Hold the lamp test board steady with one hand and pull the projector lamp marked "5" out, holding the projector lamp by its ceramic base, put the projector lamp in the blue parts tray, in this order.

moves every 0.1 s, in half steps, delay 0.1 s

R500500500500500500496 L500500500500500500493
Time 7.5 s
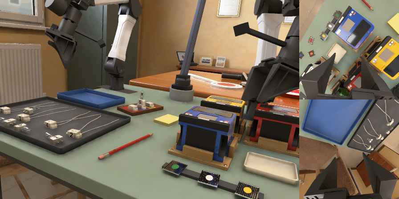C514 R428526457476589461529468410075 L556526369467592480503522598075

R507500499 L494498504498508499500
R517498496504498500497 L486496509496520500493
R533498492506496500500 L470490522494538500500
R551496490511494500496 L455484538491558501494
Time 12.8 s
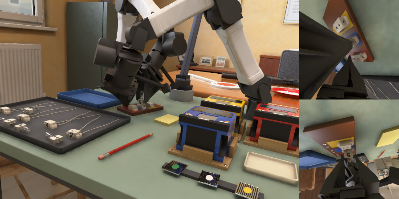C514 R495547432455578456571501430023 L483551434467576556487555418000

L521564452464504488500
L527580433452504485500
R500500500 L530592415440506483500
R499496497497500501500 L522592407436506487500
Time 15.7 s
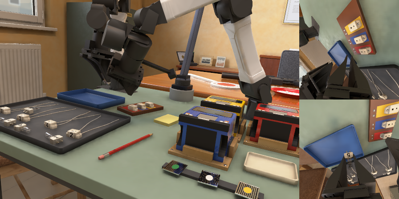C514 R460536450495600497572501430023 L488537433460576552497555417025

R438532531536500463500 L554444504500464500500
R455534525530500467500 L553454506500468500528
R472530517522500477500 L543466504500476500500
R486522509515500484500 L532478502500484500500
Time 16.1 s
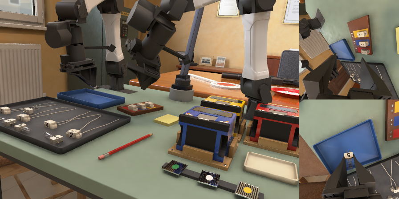C514 R451542455516597517572501430023 L497528434450576543514556418074

R494512504
R497506501503500497500 L507496499500496500500
hold
hold
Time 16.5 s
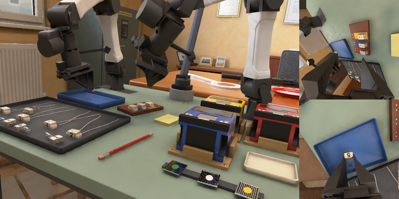C514 R450544455519596521572501430023 L499527434449576541517556419074

R502508501501500498500
R503516499500500496500
R503526499500500494500
R504532500500500494500
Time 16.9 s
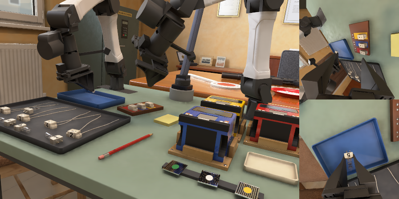C514 R450547455521596521572500430023 L499527434449576541517556419074

R504532501500500494500
R502526501
R500518500
R500512500
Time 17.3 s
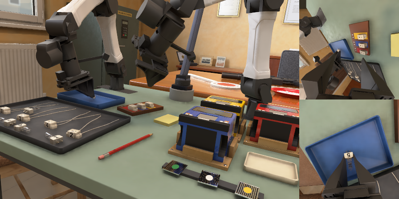C514 R451551455523595521571498430023 L499527434449576541517556419074

R500508500
hold
hold
R500500500499498497512
R500498500
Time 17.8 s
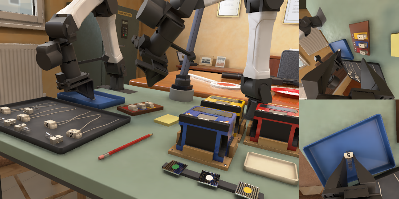C514 R451552456523595521571498430023 L499527434449576541517556419074

R502488501497500501500
R502478501496500505510
R501466503486500514500
R500460504478500522506
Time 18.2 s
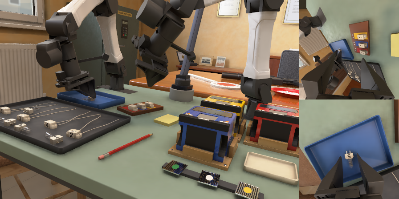C514 R451550455522596519572497431045 L499527434449576541517556419074

R502456505472500528500
R505454504469500529506
R508452507468500531500
R510452508470502531506
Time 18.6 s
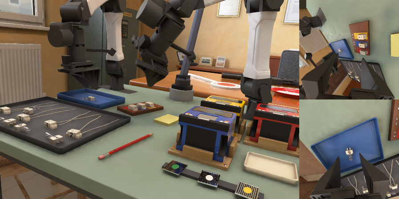C514 R451541456505600500573497431057 L499527434449576541517556419074

R510450513470502531500
R512448513471500529506
R514452514472500528500
R512458513475500525507
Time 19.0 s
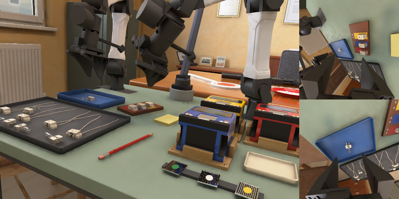C514 R453532458486597481573498432069 L499527434449576541517556419074

R509470510482500519500
R506478507489500513500
hold
hold
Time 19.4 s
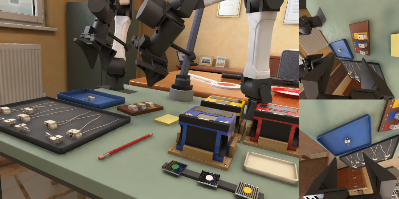C514 R455527460476593471573498432075 L499527434449576541517556419074

hold
R499500502
hold
hold
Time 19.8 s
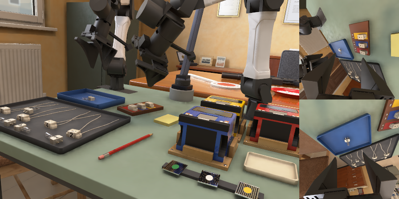C514 R455526460475592470573498432075 L499527434449576541517556419074

hold
hold
hold
hold
